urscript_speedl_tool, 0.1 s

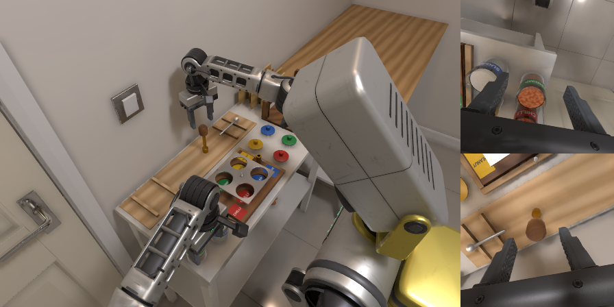R -105 625 746, 0 100 -1, -77 0 -63, 58. L -65 662 326, 0 100 0, -59 0 -81, 76. Base. Camera 777, -1 72 69, 100 2 0

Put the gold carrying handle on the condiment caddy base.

speedl(in_tool([-0.001, -0.005, 0.031, 0.03, -0.04, 0.00]), a=5) # right
rq_move(120) # right
speedl(in_tool([0.000, 0.000, 0.000, 0.00, 0.00, 0.00]), a=5) # left
rq_move(79) # left
set_base([0.000, 0.000, 0.00])
